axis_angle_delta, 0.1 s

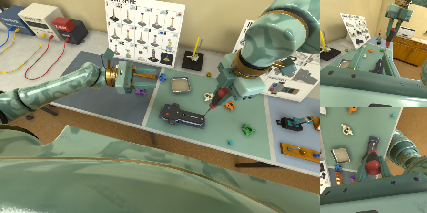R 364 -117 1031, -1 2 -100, -90 -43 0, 28. L 394 114 1013, 27 -96 -7, -96 -27 -2, 50. Base. Camera 123 16 1362, 43 11 -89, 25 -97 0

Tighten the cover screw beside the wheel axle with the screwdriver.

right position: 0.0 0.6 0.7; rotation: 0.00 0.00 1.00 21.5; gripper: 0.0
left position: 0.0 0.0 0.0; rotation: 0.81 -0.57 -0.10 0.1
